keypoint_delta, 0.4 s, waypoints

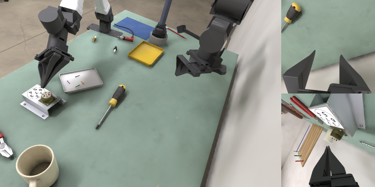R -241 456 435, 9 32 -94, 72 63 29, 2. L 220 388 502, -7 99 -8, 93 10 36, 75. Camera 555, 11 71 69, 99 -15 0

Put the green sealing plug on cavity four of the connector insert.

R496512496508473496483479492 L500500500500500500500500500
